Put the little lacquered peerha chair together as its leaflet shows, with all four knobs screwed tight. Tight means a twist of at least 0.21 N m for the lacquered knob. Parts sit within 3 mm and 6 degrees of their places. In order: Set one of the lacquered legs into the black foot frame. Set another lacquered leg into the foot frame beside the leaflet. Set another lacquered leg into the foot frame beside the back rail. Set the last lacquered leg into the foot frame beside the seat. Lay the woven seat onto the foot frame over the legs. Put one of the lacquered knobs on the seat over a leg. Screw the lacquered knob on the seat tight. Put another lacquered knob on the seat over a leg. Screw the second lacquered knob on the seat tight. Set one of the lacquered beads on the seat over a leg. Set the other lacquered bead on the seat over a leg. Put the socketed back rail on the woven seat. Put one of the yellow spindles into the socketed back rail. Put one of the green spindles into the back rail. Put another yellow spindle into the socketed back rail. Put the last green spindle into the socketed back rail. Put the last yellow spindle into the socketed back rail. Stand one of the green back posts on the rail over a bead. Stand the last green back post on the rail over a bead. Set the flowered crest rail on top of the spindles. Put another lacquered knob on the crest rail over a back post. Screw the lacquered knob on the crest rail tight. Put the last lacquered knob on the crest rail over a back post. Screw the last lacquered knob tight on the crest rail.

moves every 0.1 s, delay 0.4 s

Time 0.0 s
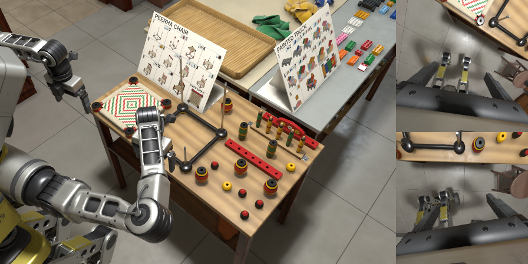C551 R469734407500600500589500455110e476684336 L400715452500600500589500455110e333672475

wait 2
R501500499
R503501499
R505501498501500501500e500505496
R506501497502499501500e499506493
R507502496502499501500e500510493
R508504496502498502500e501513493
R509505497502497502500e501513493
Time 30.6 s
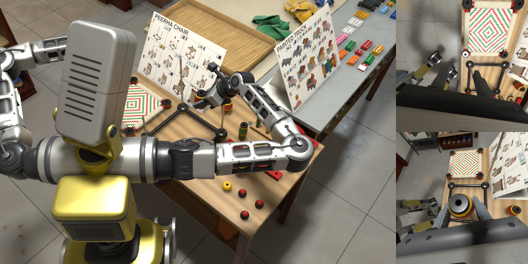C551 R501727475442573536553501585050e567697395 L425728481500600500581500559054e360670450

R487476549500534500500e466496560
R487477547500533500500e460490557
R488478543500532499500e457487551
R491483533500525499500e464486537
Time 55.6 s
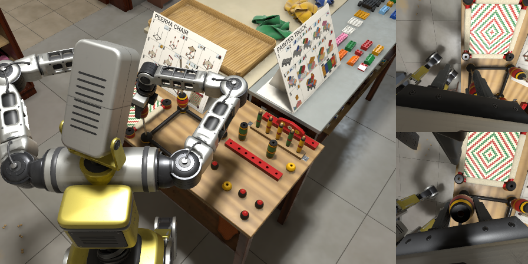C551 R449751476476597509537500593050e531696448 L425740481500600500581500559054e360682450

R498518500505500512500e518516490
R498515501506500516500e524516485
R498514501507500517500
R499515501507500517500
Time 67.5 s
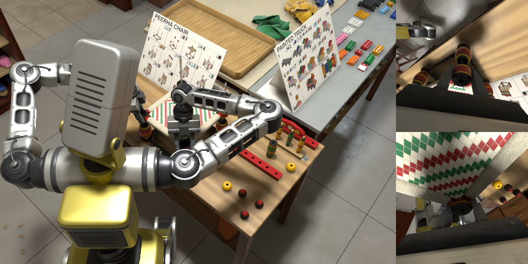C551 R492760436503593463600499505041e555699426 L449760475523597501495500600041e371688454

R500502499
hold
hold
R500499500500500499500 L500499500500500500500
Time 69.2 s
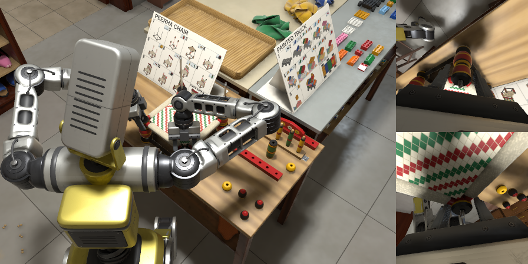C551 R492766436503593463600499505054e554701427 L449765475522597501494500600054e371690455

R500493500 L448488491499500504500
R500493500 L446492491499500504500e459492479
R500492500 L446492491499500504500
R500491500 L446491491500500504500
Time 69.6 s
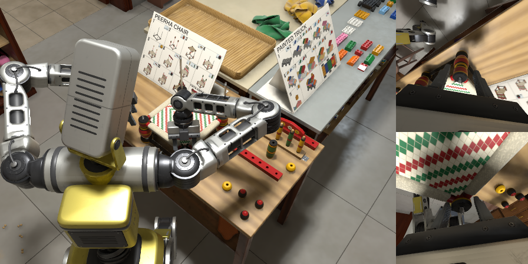C551 R492764436504593464600498505054e554700427 L436756473520598502494499600054e359684450

R500490500 L445492491499500504500
R500489500 L445492491499500503500
R500489499 L446492491499500503500e465502465
R500490500 L446492491500500504500
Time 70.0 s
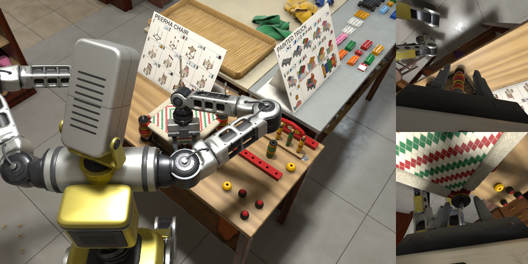C551 R492761436504593464600498505054e554699426 L414752470515599502494499600054e341681440

R500490500 L446491491500500504500
R500491500 L445492491499500504500
R500492500 L445492491499500504500
R500493500 L446492491499500504500
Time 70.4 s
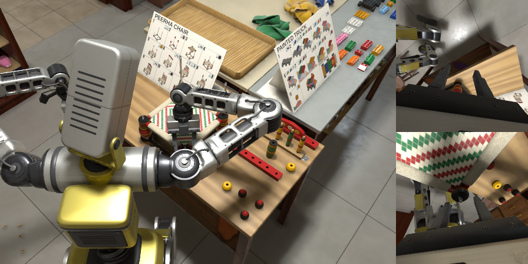C551 R492756436504593464600498505054e555698426 L391748466511599501494499600054e325683425

R500494500 L446491491499500504500
R500495500 L446491492500500504500
R500496500 L449492492500500504500
R500497500 L458494493499500504500
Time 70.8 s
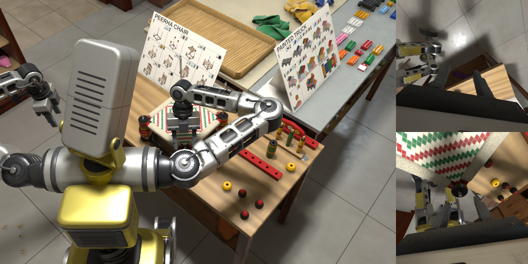C551 R492752436504593464600498505054e555696425 L368745462506600501494500600054e315690409

R500497500 L469495495499500503500
L483497498
hold
L499500500
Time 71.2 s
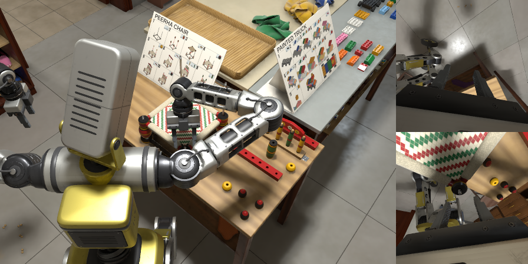C551 R492751436504593464600498505054e555696425 L348741458502600501494499600054e310697397

hold
hold
R499500500 B500500499
R499500501500499500500 L501500501 B500500497
R499500501 L502500502500501500500 B500500495
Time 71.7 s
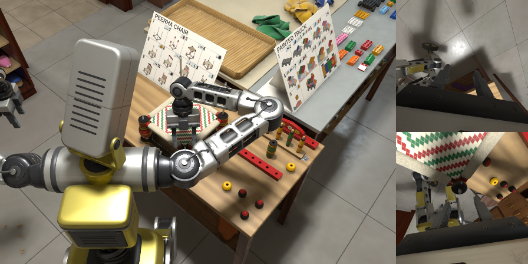C551 R492750436504593464600498505054e555695425 L343741457500600500494500600054e309699395

R499500502 L503500503 B500500492
R498500502500499500500 L503500504500501500500 B500500489
R496500503 L503500504500501500500 B500500487
R495500503500498500500 L503500504500501500500 B500500485
R494500504500497500500 L503500503500501500500 B500500484
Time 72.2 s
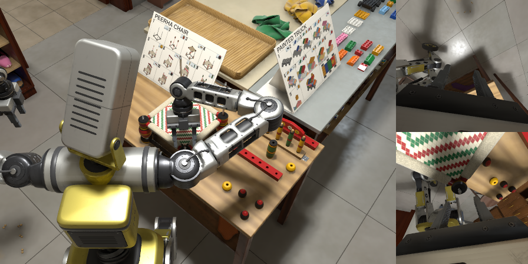C551 R492750436504593464600498505054e555695424 L345741459500600500496500600054e310698398

R494500505500497500500 L503500503500501500500 B500500482
R493500506500497500500 L503500503500501500500e501494502 B500500480
R493500507500497501500 L503500503 B500500478
R492500508500496501500 L503500502500501500500 B500500477
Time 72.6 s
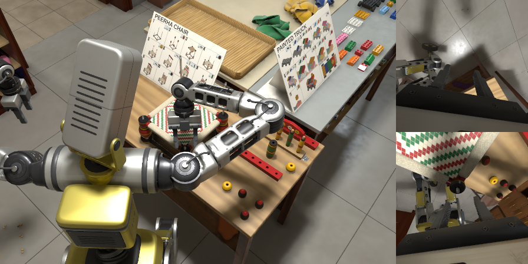C551 R493750435503593463600498504054e555695422 L350741464500600500501500600054e312697405

R491500508500496500500 L502500501 B500500477
R490500508500496500500 L501500501 B500500477
R490500508500495500500 L501500501 B500500476
R490500508500495500500 B500500476
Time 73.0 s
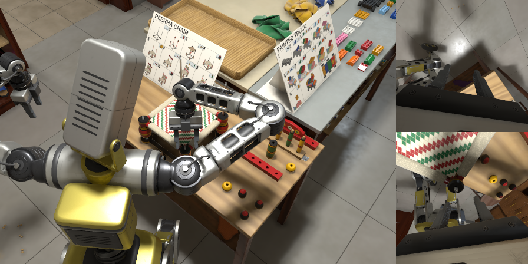C551 R494750434502593463600499502054e555694419 L357741471500600500508500600054e315695414

R490500508500496500500e488495513 L501500500 B500500476
R489500509500496500500 B500500477
R489500509501495500500 B500500477
R490500509501495500500 L499500500 B500500479
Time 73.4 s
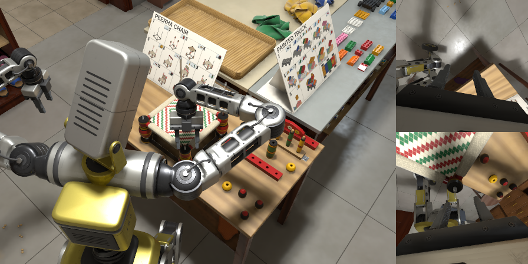C551 R494750434502593463600499502054e554694417 L365741477500600500516500599054e319695423

R491500508500496500500 L498500499 B500500480
R491500508500496500500 L497500498 B500500482
R491500507500496500500 L497500498 B500500483
R491500507500496500500 L497500498500499500500 B500500485
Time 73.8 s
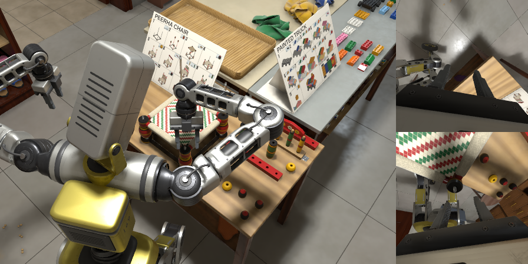C551 R494750434502593464600498502054e553692414 L372741481500600500523500597054e322695431

R492500506500497500500 L497500499 B500500487
R494501505500497500500 L496500498500499500500 B500500490
R495500505500498500500 L496500498500499500500 B500500492
R495500504500498500500 L496500498500499500500 B500500495
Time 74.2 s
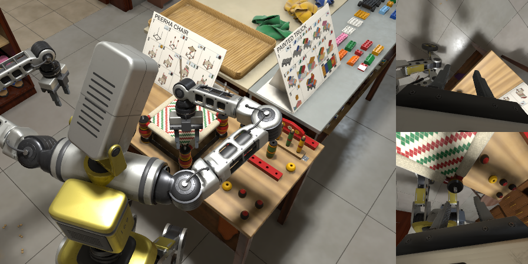C551 R494750434503593463600498503054e551692413 L377741484500600500528500596054e325696436

R496500503 L496500498500499500500 B500500497
R497500503500499500500 L495500497500499500500
R498500502500499500500 L496500498500499500500
R498500501 L497500499500499500500
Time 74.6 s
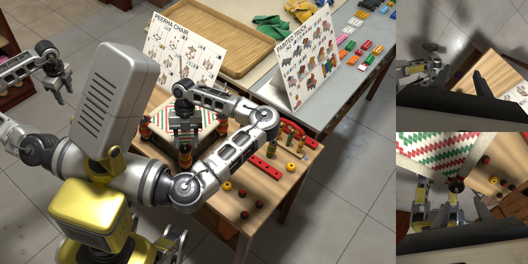C551 R493750435503593463600498504054e549692414 L379741485500600500529500596054e326697437

R499500501 L498500499
hold
hold
hold
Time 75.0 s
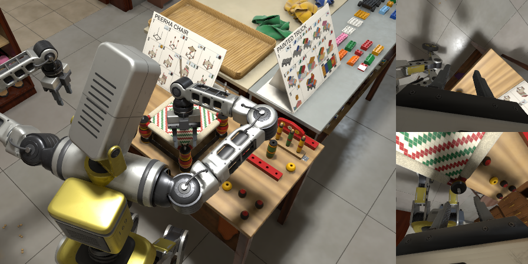C551 R492750436504593463600498505054e548692415 L377741484500600500528500596054e325698436

R511504494502494500494
R523509488503486501500
R536514482505479501500
R543517478506473502500
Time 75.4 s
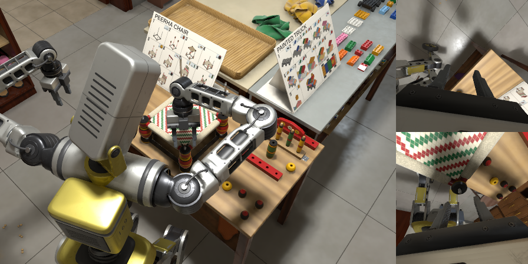C551 R492750436503593463600498505054e548692415 L377741484500600500528500596054e325698436

R547518475507471503500
R547518475507470504500
R547518475506470504500e525511433
R547519475505470504500e518512428
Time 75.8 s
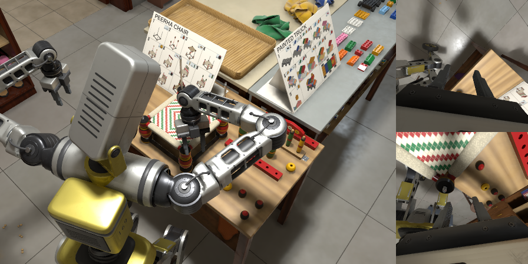C551 R505756429511595472594499533048e558696403 L377741484500600500528500596054e325698436

R546518475505470505500e510513422
R546518475504469506500
R545518475504469506500
R545518474503470506500
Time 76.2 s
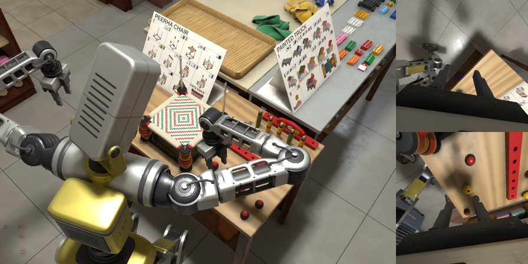C551 R525763418514598487571499570048e569701375 L377741484500600500528500596054e325698436

R544518474502470506500
R542518475501472506500
R531517481501479505500
R519515489500487503500
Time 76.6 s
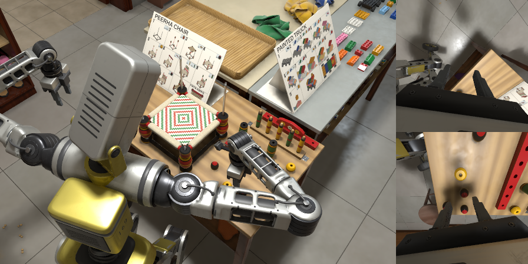C551 R545771407507600498535500594048e566707342 L377741484500600500528500596054e325698436

R508509495500494501500
R503503499500498500500
hold
R500500500
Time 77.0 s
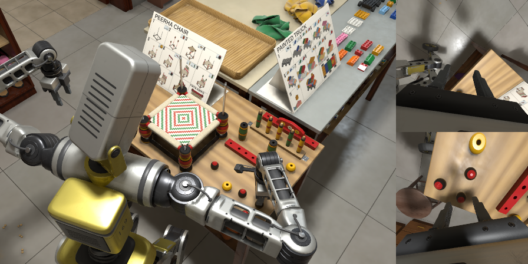C551 R558779399500600500504500600048e560708329 L377741484500600500528500596054e325698436

hold
hold
R499509500
R499519500
R499524500
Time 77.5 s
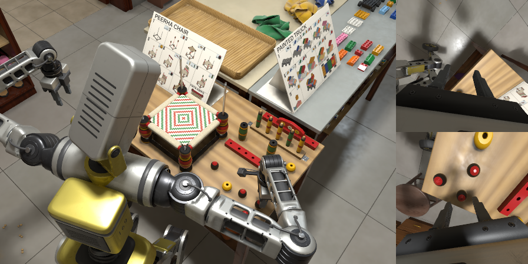C551 R559779399500600500503500600048e560708329 L377741484500600500528500596054e325698436

R500524500
R500520500
R500514500
hold
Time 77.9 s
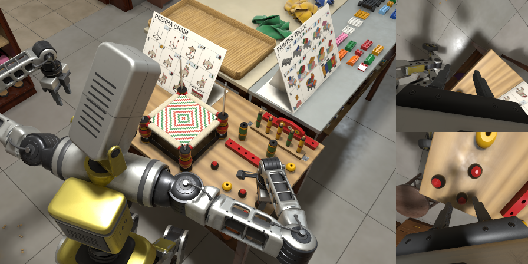C551 R558786399500600500503500600048e561707331 L377741484500600500528500596054e325698436

hold
R500500500
hold
R500500500500499500474
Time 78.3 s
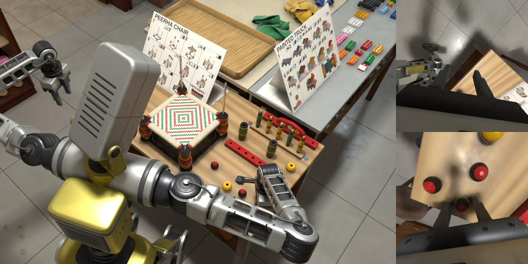C551 R558792399500600500503500600048e563707333 L377741484500600500528500596054e325698436

hold
hold
hold
R499498500
R497489502500498500500e497503497
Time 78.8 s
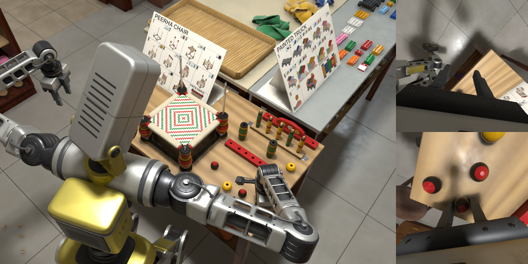C551 R558792399500600500502500600031e563707333 L377741484500600500528500596054e325698436

R493479504500494500500e498503496
R482471510500485500500e501501503
R471467515499477500500e505500511
R464469519499473500500
R460473521500472500500
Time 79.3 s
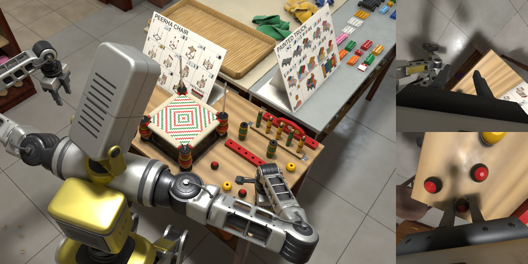C551 R557789399500600500500500600031e562708332 L377741484500600500528500596054e325698436

R457476522500472500500
R456478523500472500500
R456479523500472501500
R456479523500472501500
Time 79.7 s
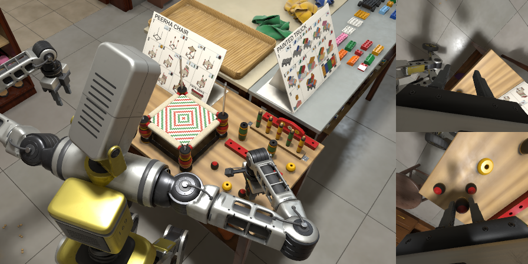C551 R545776406500600500467501594031e565707340 L377741484500600500528500596054e325698436

R456479523500472501500e500484559
R456479523500472500500e495481561
R456479523500472500500e489482561
R456479523499472501500e484483558
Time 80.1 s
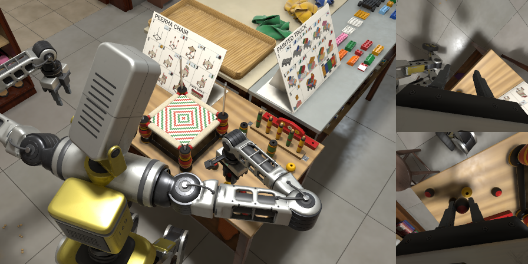C551 R526766416500600500431500573031e569704362 L377741484500600500528500596054e325698436

R458479523500473501500e479483553
R460481521500475501500e476484547
R468485516500480501500
R478490511500486500500
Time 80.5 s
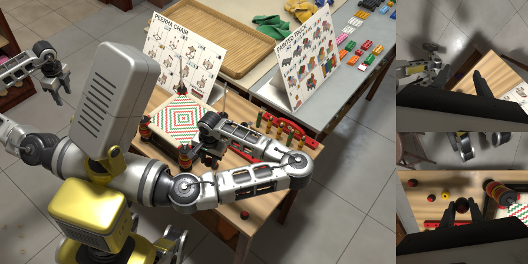C551 R508757426501600500408501538031e565696388 L377741484500600500528500596054e325698436

R490495506500493500500
R497498502
hold
hold
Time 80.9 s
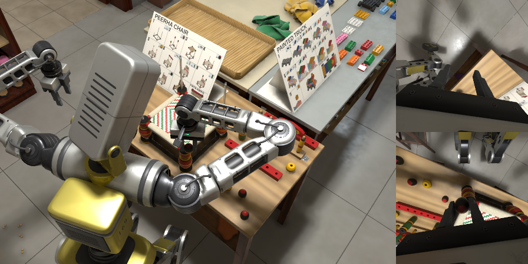C551 R492750433500600499400500506031e556691404 L377741484500600500528500596054e325698436

hold
R501505506501500501500
R501510511
R501513511
R501512507
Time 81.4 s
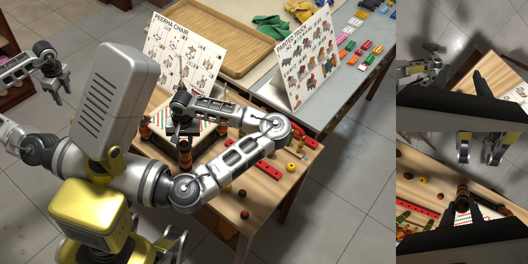C551 R491749434501600499400501502031e556690405 L377741484500600500528500596054e325698436

R500509504
R500508501
R500508500
R500508500
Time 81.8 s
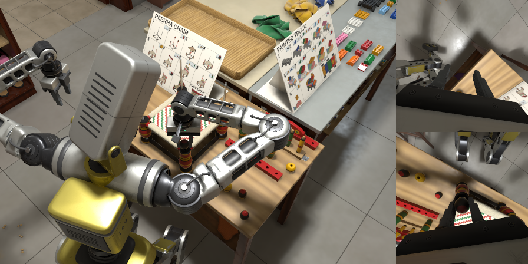C551 R491753438500600500400500502031e556693406 L377741484500600500528500596054e325698436

hold
R500501500
hold
hold
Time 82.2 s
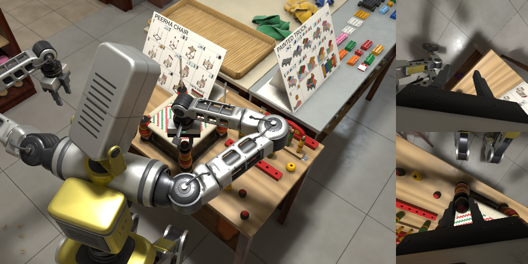C551 R491757439500600500400500502031e556695407 L377741484500600500528500596054e325698436

R500501500500510500500
R500501500500522500500
R500501500500537500500e501497499
R500501500500549500500
R500501500500556500500
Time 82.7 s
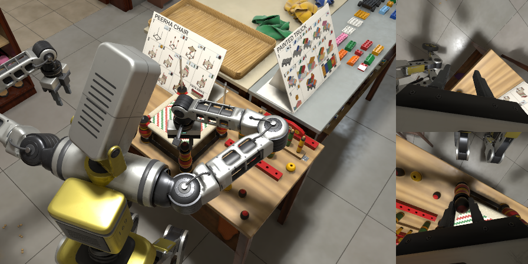C551 R491757439500600500400500507031e556695407 L377741484500600500528500596054e325698436

R500501500500557500500e499496500
R500501500500557500500
R500501500499557501500
R500501500499557501500e500496499
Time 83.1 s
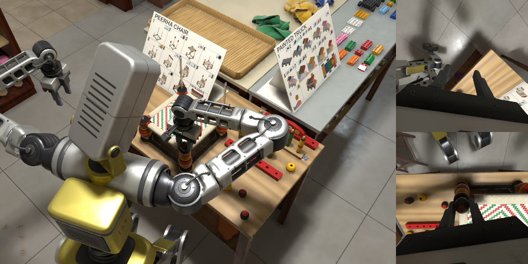C551 R491757439500600500425500566031e555694406 L377741484500600500528500596054e325698436

R500501500499557500500
R500501500499557500500
R500501500499557500500
R500501500499557500500e499495500
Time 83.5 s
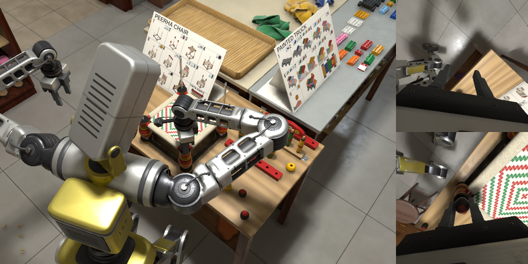C551 R491757439499600500499500600031e555693406 L377741484500600500528500596054e325698436

R500501500499557500500
R500501500500557500500
R500501500500557501500e500497499
R500501500500557501500
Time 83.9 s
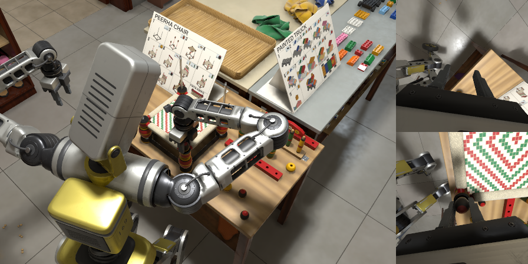C551 R491757439500600500573500568031e555691406 L377741484500600500528500596054e325698436

R500501500499557501500
R500501500499557501500e498496500
R500501500500557500500
R500501500500557500500
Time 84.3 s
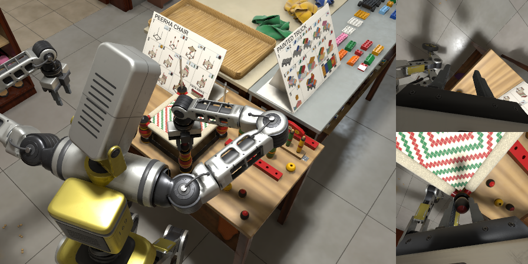C551 R491757439500600500600500492031e555689406 L377741484500600500528500596054e325698436

R500501500500556500500e499495500
R500501500500549501500
R500501500500538501500
R500501500499522500500
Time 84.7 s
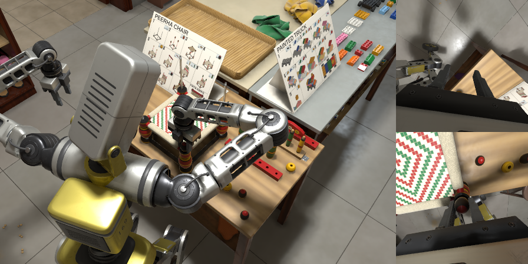C551 R491757439500600500561500421031e554688406 L377741484500600500528500596054e325698436

hold
R500501500500501500500
hold
R500500500500500500500
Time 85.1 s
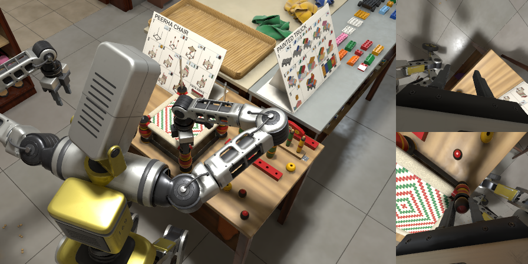C551 R491758439499600500510500400031e554687406 L377741484500600500528500596054e325698436

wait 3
R500501500500490500510
R500501500500478500500
R500501500500463500500
R500500500500450500500
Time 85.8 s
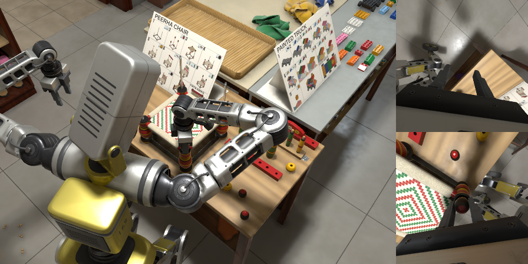C551 R491758439500600500508500400031e554687406 L377741484500600500528500596054e325698436

R500500500500444500500e501503500
R500500501501443500500
R500500500501443500500
R500500500500443500500e501503500
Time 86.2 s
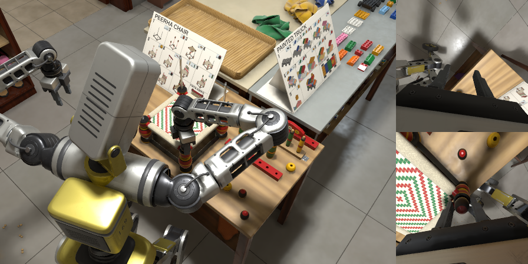C551 R491758439500600500547500412041e554689406 L377741484500600500528500596054e325698436

R500500500500444500500
R500500500500444500500
R500500500500443500500e500503501
R500500500500443500500
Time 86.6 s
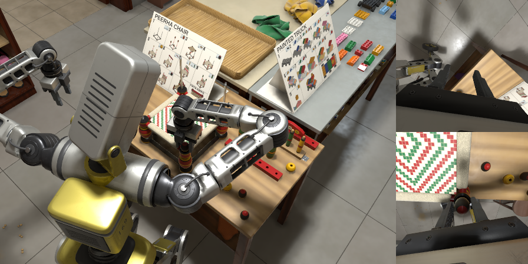C551 R491758439499600500597501475041e555690406 L377741484500600500528500596054e325698436

R500500500501443500500
R500501500501443500500e502503499
R500500500501443500500
R499500500500443499500
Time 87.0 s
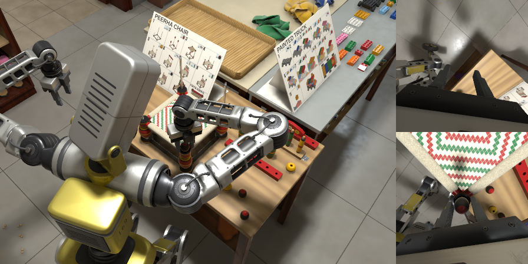C551 R491758439499600500584501555041e555692406 L377740484500600500528500596054e325698436

R500500500500443499500e499502502
R500500500501443500500
R500500500501443500500
R500500500500443500500e501502500
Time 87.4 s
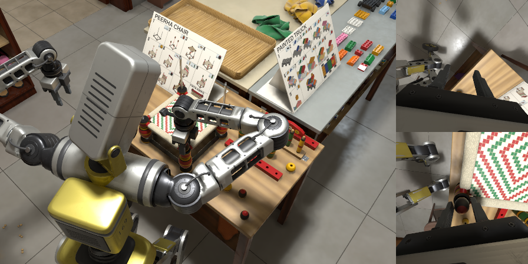C551 R491758439499600500516500599041e555693406 L377741484500600500528500596054e325698436

R500500500500443500500
R500500500500445500500
R500500499500452500500
R500500500501462500500e499500500
